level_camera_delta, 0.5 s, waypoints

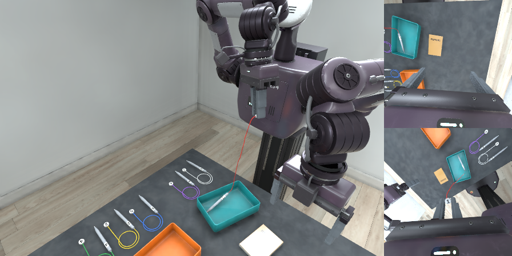R 174 285 519, 12 97 -20, -20 22 95, 14. L 227 407 300, 0 100 0, 65 0 -76, 110. Camera 658, 0 54 84, 100 -1 0

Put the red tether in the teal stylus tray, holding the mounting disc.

R515495471500499500486 L500500500500500500500
